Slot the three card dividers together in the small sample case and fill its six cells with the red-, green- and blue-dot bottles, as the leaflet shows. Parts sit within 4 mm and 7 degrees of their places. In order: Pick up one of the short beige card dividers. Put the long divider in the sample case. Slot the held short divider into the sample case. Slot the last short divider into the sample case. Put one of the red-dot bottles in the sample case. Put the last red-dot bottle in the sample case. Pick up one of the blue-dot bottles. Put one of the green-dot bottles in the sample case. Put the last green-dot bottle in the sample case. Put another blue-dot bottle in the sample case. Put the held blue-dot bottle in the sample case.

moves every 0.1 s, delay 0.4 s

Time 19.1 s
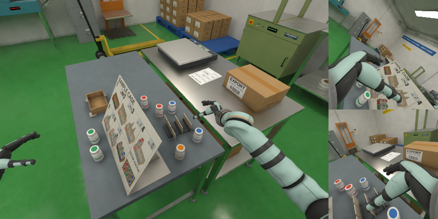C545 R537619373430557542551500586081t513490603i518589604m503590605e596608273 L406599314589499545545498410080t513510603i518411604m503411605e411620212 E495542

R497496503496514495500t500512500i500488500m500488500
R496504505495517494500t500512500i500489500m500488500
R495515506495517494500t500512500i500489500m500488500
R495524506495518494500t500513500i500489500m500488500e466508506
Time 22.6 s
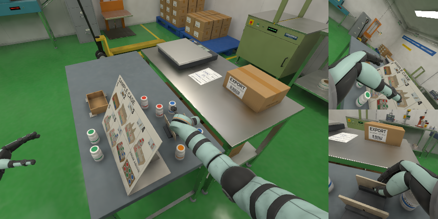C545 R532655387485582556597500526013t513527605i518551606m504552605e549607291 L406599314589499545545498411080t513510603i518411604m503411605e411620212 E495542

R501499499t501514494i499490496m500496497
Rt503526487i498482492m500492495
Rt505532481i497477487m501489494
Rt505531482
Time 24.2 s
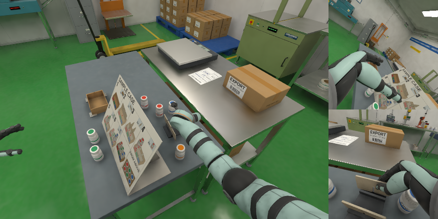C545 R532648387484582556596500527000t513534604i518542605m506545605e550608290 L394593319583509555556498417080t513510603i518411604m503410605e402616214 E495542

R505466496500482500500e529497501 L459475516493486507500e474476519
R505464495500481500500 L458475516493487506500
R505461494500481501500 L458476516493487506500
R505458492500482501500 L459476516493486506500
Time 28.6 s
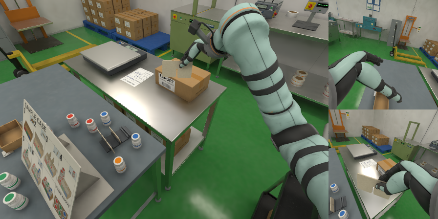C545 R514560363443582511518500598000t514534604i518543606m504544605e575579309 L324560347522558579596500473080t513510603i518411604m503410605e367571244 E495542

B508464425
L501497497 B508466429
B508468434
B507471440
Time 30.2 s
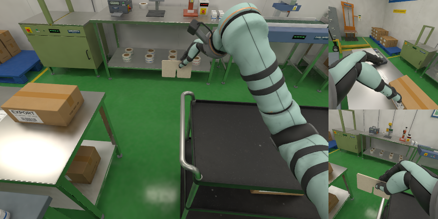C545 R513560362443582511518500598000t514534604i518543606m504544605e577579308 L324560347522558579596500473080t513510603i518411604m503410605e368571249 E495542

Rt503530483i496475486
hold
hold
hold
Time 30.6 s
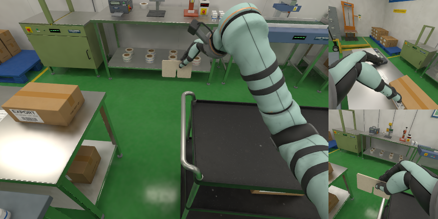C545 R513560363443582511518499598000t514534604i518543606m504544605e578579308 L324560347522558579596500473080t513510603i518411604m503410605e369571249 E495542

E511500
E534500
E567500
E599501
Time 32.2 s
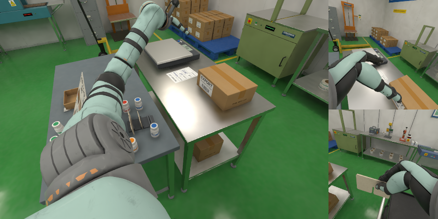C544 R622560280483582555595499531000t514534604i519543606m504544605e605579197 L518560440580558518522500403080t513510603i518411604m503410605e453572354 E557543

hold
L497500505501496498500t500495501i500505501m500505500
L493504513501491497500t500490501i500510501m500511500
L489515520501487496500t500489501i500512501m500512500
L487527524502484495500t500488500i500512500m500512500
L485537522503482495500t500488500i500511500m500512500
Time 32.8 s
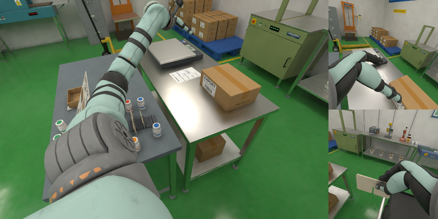C544 R623560278484582555596499529000t514534604i519543606m504544605e604579195 L522560439580558517520500402080t513510603i518411604m503410605e456572355 E558543

L483542517503481495500t500488500i500511500m500512500
L482545509503481496500t500487500i500511500m500512500
L482547501502481497500t500489500i500512500m500512500
L481547491502481498500t500490500i500506500m500505500
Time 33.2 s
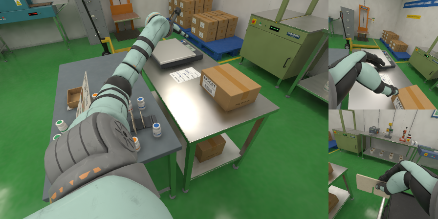C544 R623560278484582555596499529000t514534604i519543606m504544605e604579195 L517569450578552535541500409058t513497605i518426606m503425605e458575354 E558543

L480544482502480499500t500497500i500505500m500505500
L479541473501480500500t500497500m500503500e506539471
L478538467500480500500t500495499i500506499m500503499e505536469
L478534463499481501500t500498500i500501500m500501500
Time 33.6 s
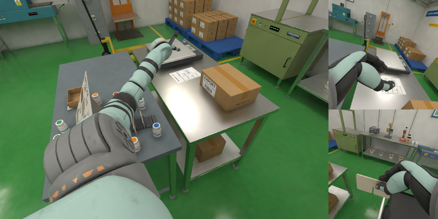C544 R623560278484582555596499529000t514534604i519543606m504544605e604579195 L509590454568546557564499423030t513483605i518440606m504440605e461588349 E558543

L477530460499481501500
L477526458498481501500
L476524456497481502500e510524465
L475521456496481502500e510520466
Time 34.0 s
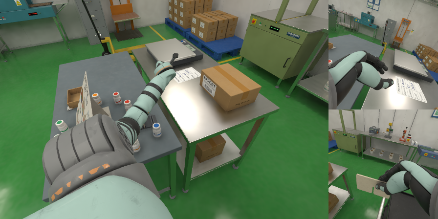C544 R623560278484582555596499529000t514534604i519543606m504544605e604579195 L499608443549546574583500445021t513477604i518445605m504443605e462605337 E558543

Rt505529483 L474520456495481501500e512517467
L472519457495481501500e513514468
L471518458494481501500e513511470
L470516460493481501500e513508474
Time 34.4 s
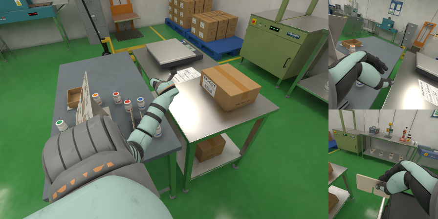C544 R623561278484582555596500529000t514534604i519543606m504544605e604579196 L488620426527549583595500469022t513478605i518443606m504443605e465617321 E558543

L469517462492481500500e513506477
L467518464491482500500e512505480
L467518468491482499500e510503485
L468519475491483499500
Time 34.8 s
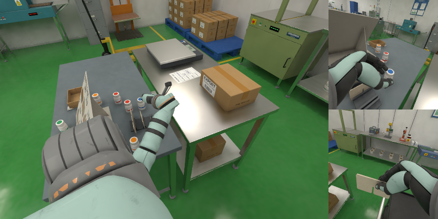C544 R623561278484582555596499529000t514534604i519543606m504544605e604579196 L476628408504556582600499496022t513478605i518443606m504443605e469624306 E558543

L470520483491485499500
L479518492493489498500
L489514499495492498500
L495507501
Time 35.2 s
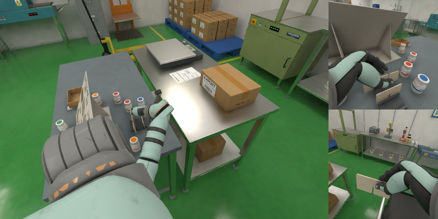C544 R623560278484582555596500529000t514534604i519543606m504544605e604579196 L461637393484566573598499522022t513478605i518443606m504443605e473626297 E558543

hold
L499498498
hold
L499499500
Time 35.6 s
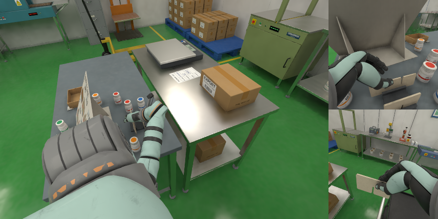C544 R623561278484582555596499529000t514534604i519543606m504544605e604579196 L453645391476573564593500536022t513478605i518443606m504443605e477626298 E558543

L498507504
L497514507500499500500
L497516508
L497515508500500500500t500497500i500504500m500503500
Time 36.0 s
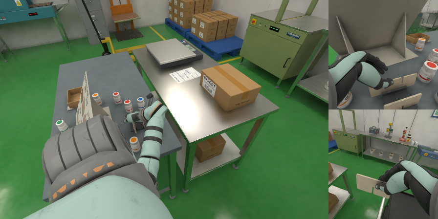C544 R623561278484582555596499529000t514534604i519543606m504544605e604579196 L453645390475573564593500536022t513478605i518443606m504443605e477626299 E558543

L497513507t500495500i500506500m500505500
L497510506t500495500i500506500m500505500
L498505503t500495500i500507500m500505500e495499505
Lt500495500i500507500m500505500
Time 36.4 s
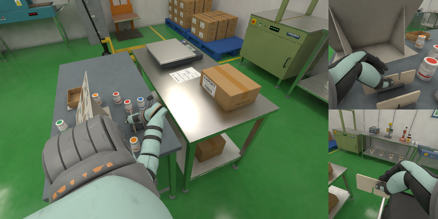C544 R623561278484582555596500529000t514534604i519543606m504544605e604579196 L452651394474573563593500537022t513478605i518443606m504443605e476625301 E558543

Lt500495500i500507500m500505500
Lt500495500i500506499m500506500
Lt500495500m500506500
Lt500498499m500502499
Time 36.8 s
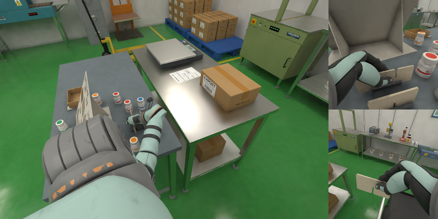C544 R623561278484582555596499529000t514534604i519543606m504544605e604579196 L451655396474573563593500537009t513472605i518451606m504449606e474624304 E558543

Lt501486494i499510496m500503497
Lt503474487i498518492m500507495
Lt505467481i497523487m501510494
Lt505469482i497523487
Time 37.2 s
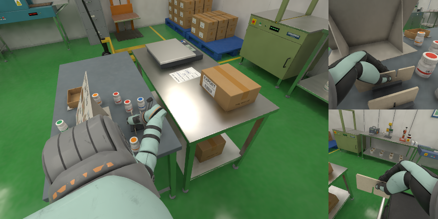C544 R623561278484582555596499529000t514534604i519543606m504544605e604579196 L451655396475573563593500537001t513469605i518456606m504455606e474624304 E558543

Li497524487
Li497523487
L499497499
L499491499
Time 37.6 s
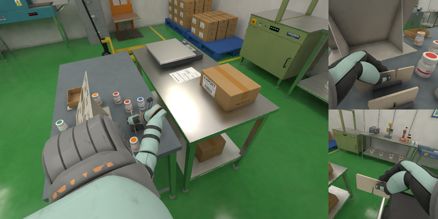C544 R623561278484582555596499529000t514534604i519543606m504544605e604579196 L451655396475573563593500537000t513466604i518457606m504455604e474624304 E558543

L500484499
L500481499500501500500
L500478499500503500500
L503470498500507500500
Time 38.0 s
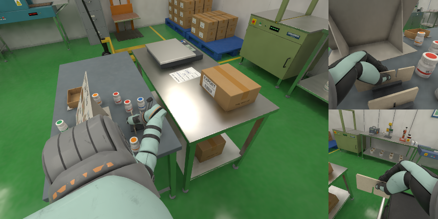C544 R623561278484582555596499529000t514534604i519543606m504544605e604579196 L451655396475573563593500537000t513466604i518457606m506456604e474624304 E558543

L509462498500511500500e494502494
L522462499501515501500
L535468501501517501500
L545477503500517500500
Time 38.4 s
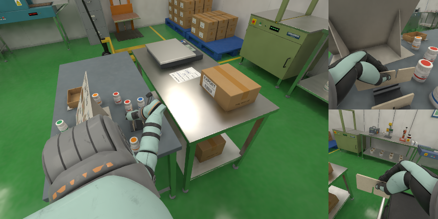C544 R623561278484582555596499529000t514534604i519543606m504544605e604579196 L452646396477573564594500534000t513466604i518458606m506456604e475625304 E558543

L550483504500517500500e510499502
L551486504500517500500e508499503
L550486502500517500500e509498503
L549484501500517499500e510497504
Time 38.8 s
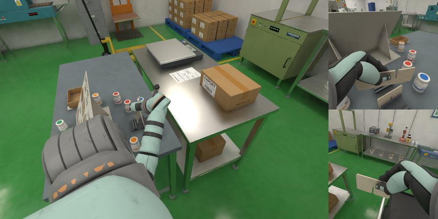C544 R623560278484582555596499529000t514534604i519543606m504544605e604579196 L461633396490573568599501514000t513466604i518458606m506456604e475625301 E558543

L548481499500517499500
L547478497500517500500t506469482
L546474496500518500500
L543471494500518499500e510495509
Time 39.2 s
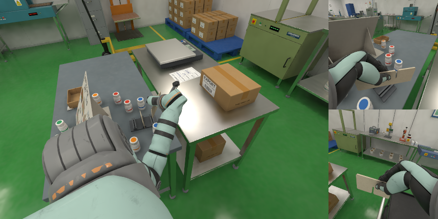C544 R623560278484582555596500529000t514534604i519543606m504544605e604579196 L487626398509573567599501486000t513466604i518458606m506456604e479625302 E558543

L541468492501518499500e503494516
L538464490501518499500e499493523
L536463489500518500500e501490526
L534461488499518500500e510488522
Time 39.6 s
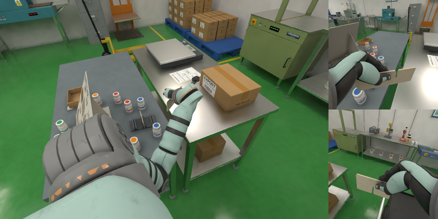C544 R623561278484582555596499529000t514534604i519543606m504544605e604579196 L506618397524574563593501464000t513466604i518458606m506456604e485623304 E558543

Rt504529484i496475485 L532459487499518499500
L530457486500518499500
L529456486500519500500
L528456485500519500500e531480511
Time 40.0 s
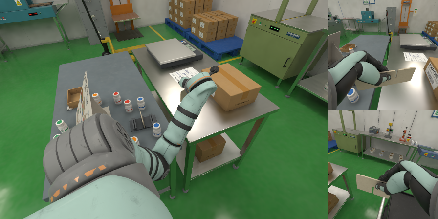C544 R622560278484582555596499529000t514534604i519543606m504544605e604579196 L526601392542573554578501437000t513466604i518458606m506456604e486620313 E558543

L526456485500518500500e532477511
L525455485500518499500e535474508
L526456485500519499500e536471505
L526460486500518500500e533470503
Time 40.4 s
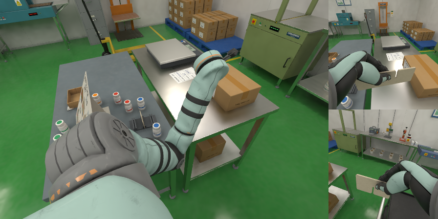C544 R622561278484582555596500529000t514534604i518543606m504544605e604579196 L539585387554574541560500420000t513466604i518458606m506456604e498613318 E558543

L524465487500515500500e528472502
L519473491500512499500
L514483495500508499500
L507491497501504500500t507469482m498510495
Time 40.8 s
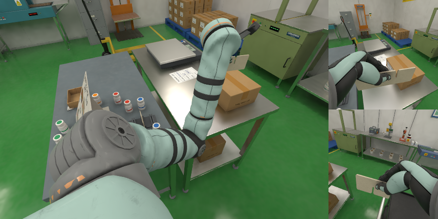C544 R622560278484582555596499529000t514534604i518542606m504544605e604579196 L551566380563573524536500407000t513466604i518458606m506455604e513601321 E558543

hold
hold
Lm501507496
hold
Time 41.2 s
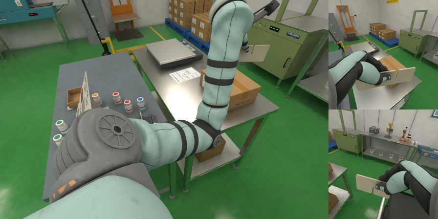C544 R622561278484582555596500529000t514534604i518542606m504544605e603579196 L561555376567573512517500401000t513466604i518458606m506455604e523591322 E558543

hold
L499499500
L498499500m500508496
hold
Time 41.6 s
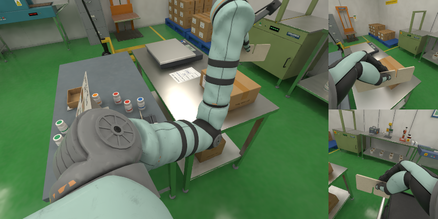C544 R622561278484582555596499529000t514534604i518542606m504544605e604579196 L561555375567573512517501401000t513466604i518457606m503456605e523591322 E558543

hold
hold
B499501500
B495502499
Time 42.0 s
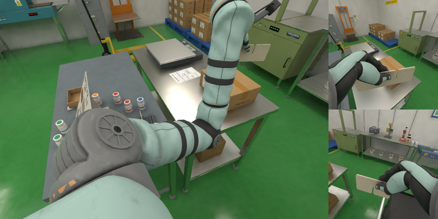C544 R622561278484582555596500529000t514534604i518542606m504544605e603579196 L561555376567573512517501401000t514466604i518457606m504455605e523591322 E558543

B488504497
B482507495
B477510494
B471512492
B465515491
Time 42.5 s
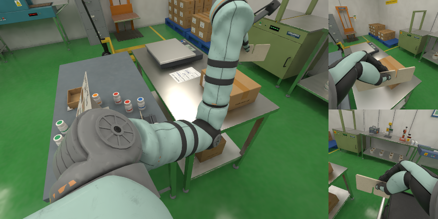C544 R622561278483582555596500529000t514534604i518542606m504544605e603579195 L560555375567574512517501401000t514466604i518457606m504455605e522591322 E558543

B460517490
B455519488
B451520487
B447522487
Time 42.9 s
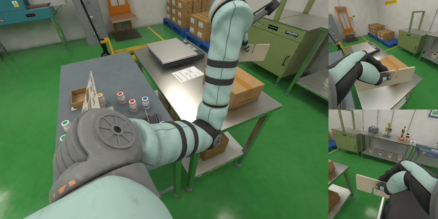C544 R622561278484582555596500529000t514534604i518542606m504544605e603579195 L560555375567573512517501401000t514466604i518457606m504455605e522591322 E558543

B444524486
B441525484
B438526484
B436527483
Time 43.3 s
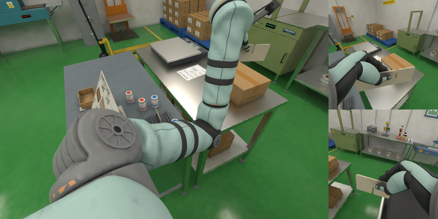C544 R622561278484582555596500529000t514534604i518542606m504544605e606579197 L560555375567573512517501401000t514466604i518457606m504455605e525591322 E558543

B435528483
B434529483
B434528483
B434528483
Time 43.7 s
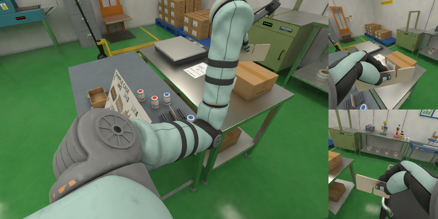C544 R622561278483582555596500529000t514534604i518542606m504544605e603579196 L560555375567573512517501401000t514466604i518457606m504455605e522591322 E558543

B434528483
B436527483
B438526484
B440525485
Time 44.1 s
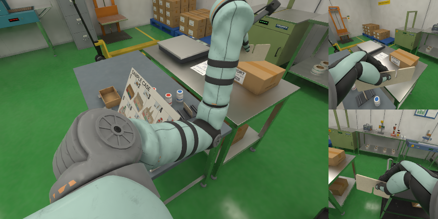C544 R622561278484582555596499529000t514534604i518542606m504544605e608579197 L561555376567573512517501401000t514466604i518457606m504455605e526591323 E558543

B444524485
B447523486
B451521487
B455519488
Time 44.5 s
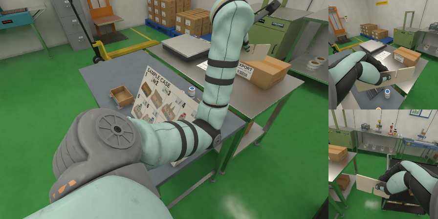C544 R623561278484582555596499529000t514534604i518542606m504544605e608579197 L561555376567573512517501401000t514466604i518457606m504455605e526591323 E558543

B460517490
B465514491
B471512492
B476510494
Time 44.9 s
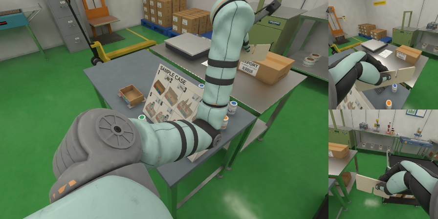C544 R623560278484582555596499529000t514534604i518542606m504544605e607580197 L561555376567573512517501401000t514466604i518457606m504455605e526591323 E558543

B482508495
B488505497
B494502499
B498502499
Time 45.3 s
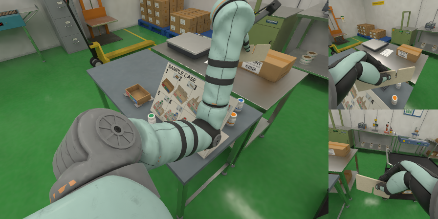C544 R623560278484582555596499529000t514534604i518542606m504544605e605580196 L561555376567573512517501401000t514466604i518457606m504455605e524591323 E558543

B498504499
B497507498
B496510497
B494514496
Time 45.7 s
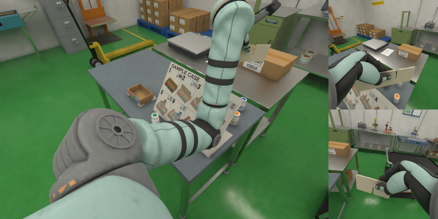C544 R623560278484582555596499529000t514534604i518542606m504544605e605580196 L561555376567573512517501401000t514466604i518457606m504455605e524591322 E558543

B492517496
B490521495
B489525493
B488528492
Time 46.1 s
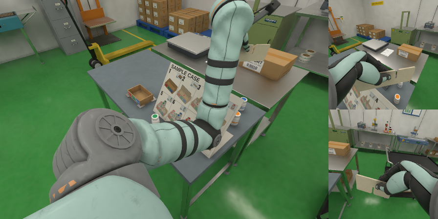C544 R622561278483582555596500529000t514534604i518542606m504544605e603579196 L560555376567574512517501401000t514466604i518457606m504455605e523591322 E558543

B486530492
B485534491
B483537490
B482540489
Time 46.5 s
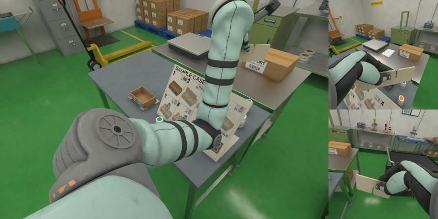C544 R622561278484582555596500529000t514534604i518542606m504544605e605579196 L560555376567573512517501401000t514466604i518457606m504455605e524591322 E558543

B481543489
B480546488
B478548487
B477551486
